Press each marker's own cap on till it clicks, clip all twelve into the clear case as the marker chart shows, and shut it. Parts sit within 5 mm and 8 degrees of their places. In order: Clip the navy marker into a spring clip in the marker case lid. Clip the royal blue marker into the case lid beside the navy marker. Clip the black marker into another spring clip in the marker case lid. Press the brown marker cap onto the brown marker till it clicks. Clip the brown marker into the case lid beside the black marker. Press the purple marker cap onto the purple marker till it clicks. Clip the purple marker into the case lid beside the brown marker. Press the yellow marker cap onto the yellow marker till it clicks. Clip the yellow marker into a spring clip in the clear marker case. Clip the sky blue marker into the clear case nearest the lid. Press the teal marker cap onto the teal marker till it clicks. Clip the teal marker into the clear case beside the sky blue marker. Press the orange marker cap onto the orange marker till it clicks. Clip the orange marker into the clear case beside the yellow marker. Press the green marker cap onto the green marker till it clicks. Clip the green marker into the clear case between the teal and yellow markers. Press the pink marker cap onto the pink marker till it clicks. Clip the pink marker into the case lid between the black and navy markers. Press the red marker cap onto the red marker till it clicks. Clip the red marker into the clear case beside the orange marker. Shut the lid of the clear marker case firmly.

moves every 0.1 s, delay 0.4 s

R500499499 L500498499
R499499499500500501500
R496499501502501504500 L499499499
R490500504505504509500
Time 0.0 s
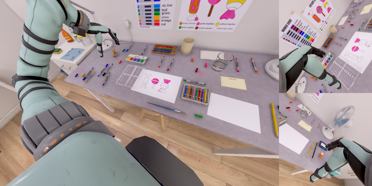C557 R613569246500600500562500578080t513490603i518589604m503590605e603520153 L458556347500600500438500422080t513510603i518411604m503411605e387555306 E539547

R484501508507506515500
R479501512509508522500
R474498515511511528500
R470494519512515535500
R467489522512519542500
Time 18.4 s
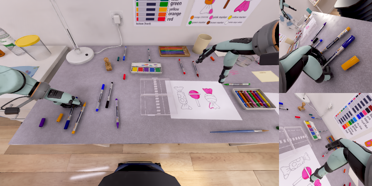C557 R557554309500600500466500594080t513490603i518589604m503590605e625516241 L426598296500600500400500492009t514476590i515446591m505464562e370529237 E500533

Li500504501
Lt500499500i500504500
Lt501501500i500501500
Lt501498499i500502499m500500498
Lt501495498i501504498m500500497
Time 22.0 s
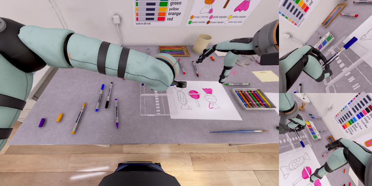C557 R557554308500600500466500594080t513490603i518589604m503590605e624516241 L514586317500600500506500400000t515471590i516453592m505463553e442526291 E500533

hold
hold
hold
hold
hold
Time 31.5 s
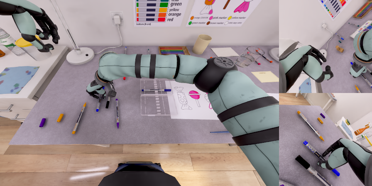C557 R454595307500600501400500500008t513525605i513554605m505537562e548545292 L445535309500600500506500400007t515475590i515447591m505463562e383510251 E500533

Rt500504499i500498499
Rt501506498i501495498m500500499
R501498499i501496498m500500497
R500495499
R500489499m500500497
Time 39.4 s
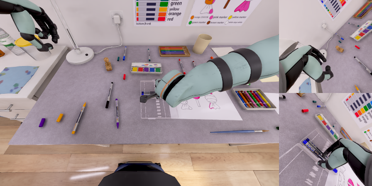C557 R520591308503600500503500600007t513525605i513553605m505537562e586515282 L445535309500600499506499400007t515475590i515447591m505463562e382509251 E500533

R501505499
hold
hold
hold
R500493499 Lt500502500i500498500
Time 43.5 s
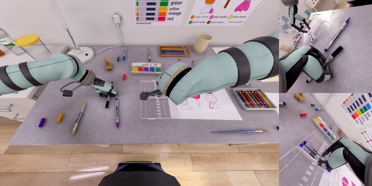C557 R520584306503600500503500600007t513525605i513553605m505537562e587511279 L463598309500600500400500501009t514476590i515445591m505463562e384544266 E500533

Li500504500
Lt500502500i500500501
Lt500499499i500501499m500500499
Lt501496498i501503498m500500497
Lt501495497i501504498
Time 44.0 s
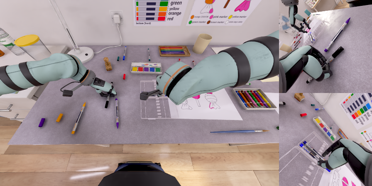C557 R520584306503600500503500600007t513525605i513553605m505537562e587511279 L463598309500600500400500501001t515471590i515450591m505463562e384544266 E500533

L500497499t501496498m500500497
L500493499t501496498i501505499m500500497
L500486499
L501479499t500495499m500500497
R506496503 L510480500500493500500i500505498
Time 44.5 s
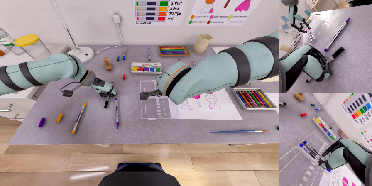C557 R520584306503600500503500600007t513525605i513553605m505537562e587511279 L463598309500600500400500501000t515470589i516452590m505463560e384544266 E500533

R515492510 L525487504500481500500m500500498
R521489515 L536493506500473500500i501506497m500500498
R523488517500500501500 L540495506500470500500
R523487517 L539495506500469500500
R523487516 L539495506501469499500t501494497m500499498
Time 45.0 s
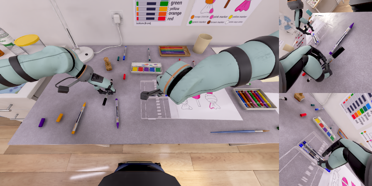C557 R521584307503600500503500600007t513525605i513553605m505537562e589511279 L465591309500600500400500496000t515470590i516452591m505463556e384541266 E500533

R522487516 L539495506501469499500
R522487517501500501500 L539495507501469500500
R522488517 L539496507501469500500
R523488516 L539495506501469500500
R522487516 L539495506501469500500e559486518
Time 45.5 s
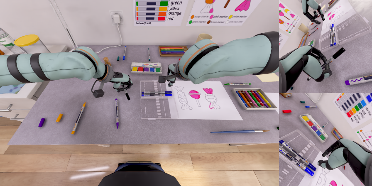C557 R533578316502600499503501600007t513525605i513553605m505537562e601512272 L485589313499600499417499444000t514470590i517453591m506463554e396536277 E500533

R521487516 L539495507501469500500
R521487516500500501500e506501494 L538495507501469500500
R522488516e506501494 L538495506501469500500
R516490512e504502497 L529495504501477500500
R506494505e499500501 L513497501501489500500
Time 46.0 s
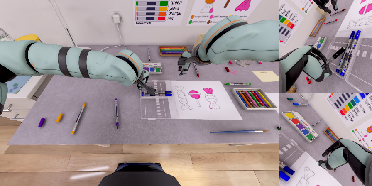C557 R545572326501600500503500600007t513525605i513553605m505537562e609513265 L506587317500600499462499407000t514470590i517453591m505462552e423530289 E500533

Re498499502
L498499499
hold
Lt502495498i500506497
hold
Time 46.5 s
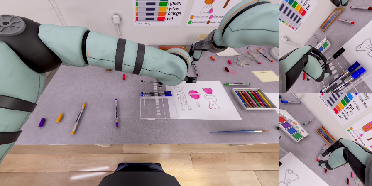C557 R554567334500600499503501600007t513525605i513553605m505537562e611514262 L522586321500600500506500400000t514470590i517453591m505462552e450525290 E500533

L497499499
R499498499
hold
hold
L501512499499503502500
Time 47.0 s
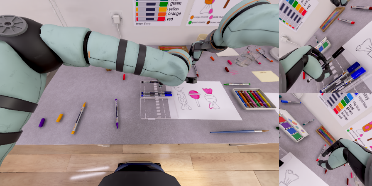C557 R554567334500600500503500600007t513525605i513553605m505537562e611514262 L523586321500600500506500400000t515470590i516453591m505462552e451525290 E500533

L502524500499506504500
L501520500500505503500
L500512499
hold
R499498498 L499500499
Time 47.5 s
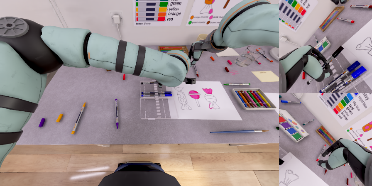C557 R555567334500600500503500600007t513525605i513553605m505537562e611514262 L522589321499600499505499400000t516470590i515453591m505462552e451526291 E500533

hold
hold
Lt500496499i501504498
Lt500499499i500502499
Lt500501500i500499500
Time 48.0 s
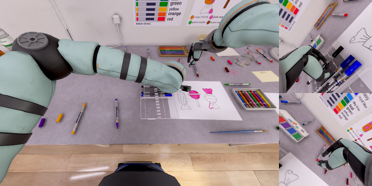C557 R555567334500600500503500600007t513525605i513553605m505537562e611514262 L523595321496600499500499400000t516470590i515453591m505462552e452531291 E500533

Lt500501500
Lt500502500i500498500
Lt500502500i499498500
Lt500503500i499497500
Lt500502500i499497500m500500502
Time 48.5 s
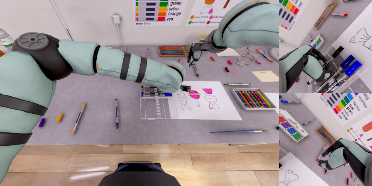C557 R555567334500600500503500600007t513525605i513553605m505537562e611514262 L523595321496600499500499400002t515472590i515452592m505462552e452531291 E500533

Lt500501500m500501505
hold
L499497499i500499500m500500505
L499493498m500500505
L497490496t499500500m500500505
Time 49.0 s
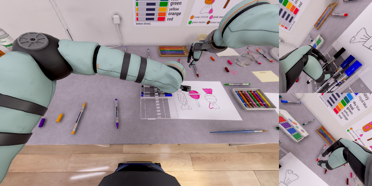C557 R555567334500600500503500600007t513525605i513553605m505537562e611514262 L523595321496600499500499400006t515474590i515449592m505462553e452531291 E500533

L493493490
L490497487
L493500491
L497503496
L499504498
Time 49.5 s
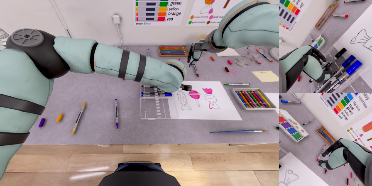C557 R555567334500600500503500600007t513525605i513553605m505537562e611514262 L522593320496600499500499400007t515475590i515447592m506463561e451530291 E500533

L499504499
L499502500
hold
hold
hold
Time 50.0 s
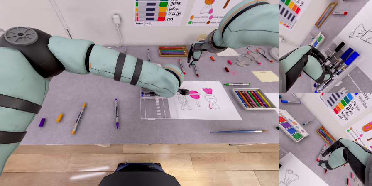C557 R555567334500600500503500600007t513525605i513553605m505537562e611514262 L520595317496600499500499400007t514475590i515447592m506463562e449529291 E500533

Rt500499501i500503501
Rt500490502i499513502
Rt500477501i499526501
Rt500469499i500531498 Li499499501
Rt500473497i501524497
hold
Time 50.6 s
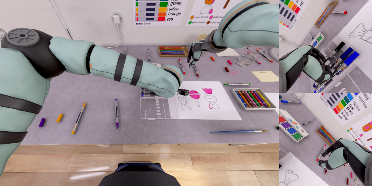C557 R555567334500600500503500600007t513525605i513553605m505537562e611514262 L520595317496600499500499400006t514475590i515447591m506463562e449529291 E500533

hold
hold
Rt500501500i499499500 L499493499t500501500i499497501
Rt500507501i499494500 L499486499t500502500i499496501
Rt501510498i500488492 L499481499i499498500
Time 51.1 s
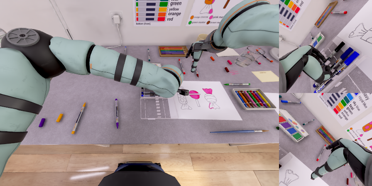C557 R555567334500600500503500600057t513492604i513587605m505537562e611514262 L520595317496600499500499400006t514475590i515447591m506463562e449529291 E500533

R498499499501498500500t500512493i500489490 L498481500500502500500i500500499
R492503500501488500500t500512487i500490486 L490488505500513500500
R486508501500478500500t500510488i501491492 L481494512500525499500i500501500
R483511502500473500500t500511492i501490496 L476497515499530499500
R482510502500472500500t500510497i501490499 L476498516499531499500
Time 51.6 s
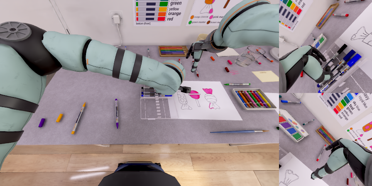C557 R555567334500600500503500600049t513496604i512579605m505537562e611514262 L520591317496600499500499400009t514476590i514444592m506463562e449526291 E500533

R483510501500472500500t501511499i501494500 L477497515500531499500
R484510501500472501500t501509500i500495500 L476497515500531499500
R484510501500473501500t501504500i500499500 L476497515500531500500
R483510501500472500500t499497499i500497499m500500499 L477498515500531500500
R483510502501472500500t499495500i500498500m500500501 L477498515499532500500
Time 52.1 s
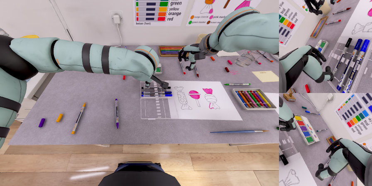C557 R548572335500600500464500593023t513514591i514563592m505537562e612518264 L511587323497600500458498409009t514476590i514445592m506463562e429533291 E500533

R483511502501472500500t500501500i500497500 L476498516500532500500
R484511501500472500500m500500501 L477497515500531499500
R484510501500472500500t501504500i500499500 L477497515500532499500
R484510501501472500500t500501499i500498499e478518520 L478498514500532500500
R485510501501474500500t501502499i501496499m500500498 L479498513500529500500
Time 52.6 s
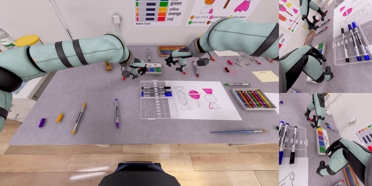C557 R539579336500600500422500562016t513518590i514557591m505537562e609526270 L498587332498600500414498448009t514476590i514445592m506463562e413541287 E500533

R490505500500484500500t501500500i500499500m499500500 L487498507500518500500
R497500499500495500500t500502500i500498500m500500499
Ri500502501m500500501
Rt500501500 L501498498500500500500
R500499499i500502500
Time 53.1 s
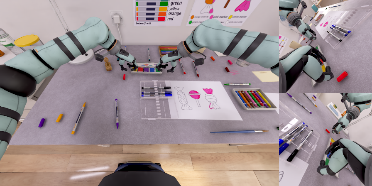C557 R530585337500600500401500514011t514522590i515555591m505537562e600536280 L486586341500600500400500504009t514476590i514445592m506463562e417547288 E500533

hold
L499498499
hold
B500498500
B502491500
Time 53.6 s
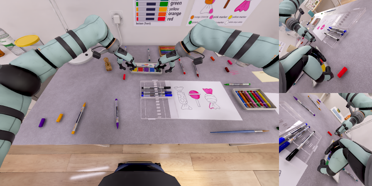C557 R529586337499600500400499510010t514523590i515555592m505537562e598537281 L485586342500600500400500510009t514476590i514445592m506463562e418548289 E500533

B503482500
B505472500
B507463500
B508455500
B509448500
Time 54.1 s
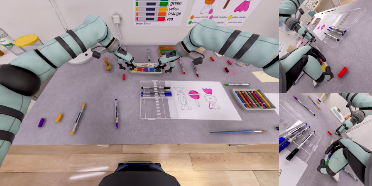C557 R530585337500600500401500510010t514523590i515556591m505537562e600537281 L485586342500600500400500510009t514476590i514445592m506463562e419548289 E500533

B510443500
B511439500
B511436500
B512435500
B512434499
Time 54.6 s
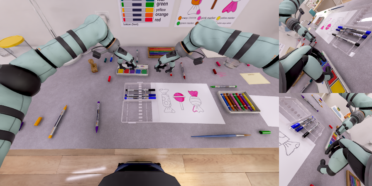C557 R530586337500600500401500510010t514523590i515556591m505537562e599537280 L485586342500600500400500510009t514476590i514445592m506463562e419547289 E500533

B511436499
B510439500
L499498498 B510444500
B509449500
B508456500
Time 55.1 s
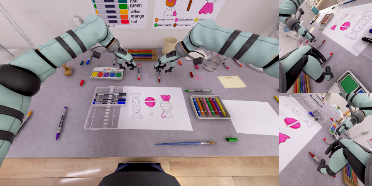C557 R529586337500600500401500510010t514523590i515556591m505537562e599537280 L485586342500600500400500510009t514476590i514445592m506463562e418547289 E500533

B507464500
B505473500
B503482500
B501491500
hold
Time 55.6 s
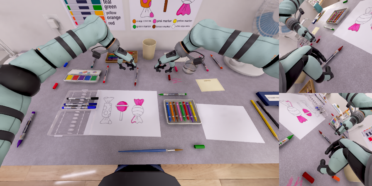C557 R529586337499600500401499510010t514523590i515556591m505537562e598537280 L485586342500600500400500510009t514476590i514445592m506463562e417547288 E500533

hold
hold
hold
hold
hold
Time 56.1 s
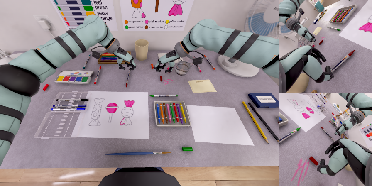C557 R529586337499600500400499510010t514523590i515556591m505537562e598537280 L484586342500600500400500510009t514476590i514445592m506463562e417547288 E500533

hold
R501513498 L501513499
R502526498 L502526500
R502526499 L501525501
R501518499500500499500 L501518500
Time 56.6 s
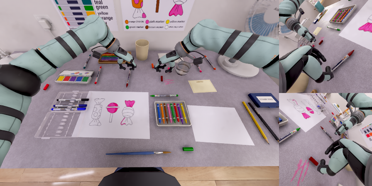C557 R529586337499600500401499510010t514523590i515556591m505537562e598537280 L485586342500600500400500510009t514476590i514445592m506463562e418547289 E500533

R499510498 L500511498
R499506498 L499506498
hold
hold
Rt500503500i500498500 Lt500498500i500503500
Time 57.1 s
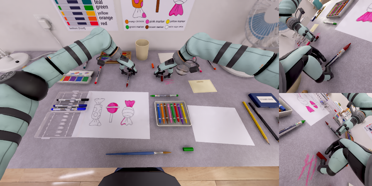C557 R530596337500600500401500510010t514523590i515556591m505537562e599542280 L486595342500600500400500510009t514476590i514445592m506463562e420553288 E500533

Rt500505500i500496500 Lt500495500i500505500
Ri500496501
R500499499i500496501 Li500504500
Ri500496501 Li500504501
Rt500501500i500495500 Li500504501
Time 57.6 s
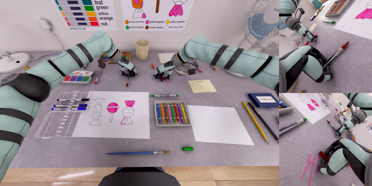C557 R530598337500600500401500510009t515524590i515555591m505537562e598544281 L486598343500600500400500510008t514476590i515446591m506463562e420555289 E500533

Rt500501500 Lt500503500i500500501
Rt500499499i500499499 Lt500500499i500501499
Rt501502498i501498498m500500498 Lt501497498i501503498m500500497
Rt501504497i501496498m500500497 Lt501493497i501506497
R500498499
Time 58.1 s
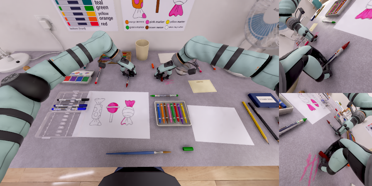C557 R530598337500600500401500510003t514528591i515549592m505537562e598544281 L486598343500600500400500510002t514472590i515452592m506463562e420555289 E500533

R500495499t500505498i500495499m500500497 L499495498m500500497
R500490499m500500497 L499490498
R500482499t501505499i501495498 L500482499m500500497
R498477495500498500500t501506499m500500497 L501476498500499500500i501505498m500500497
R489479480500492500500e499490500 L502479493500491500500
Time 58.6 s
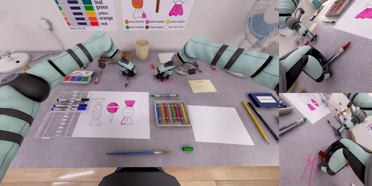C557 R530598337500600500401500510002t515528589i516548591m505537560e598544281 L486598342500600500400500510000t515471589i516453590m506463559e420555288 E500533

R479483463500485500500e499491500 L503483489500482499500
R475485456500482500500i501494497m500500498e498494501 L503485487500479499500m500500498
R475486455500481500500e495496503 L503486486500478500500
R475486455500481500500e493497504 L504486487500478500500
R475486456499481500500m500501498e490497506 L504485487500478500500
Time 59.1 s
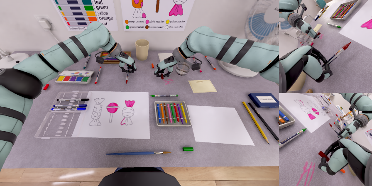C557 R527589331500600500400500502001t515529590i516548591m505537556e599539280 L486589341500600500400500500000t515471589i516454591m506463555e417550288 E500533

R475486456499481500500e487496508 L504486487500479500500
R476487458499482501500e486497508 L504487488499480499500e496482497
R485492473499488501500 L502490492499487499500
hold
L501499499500500500500
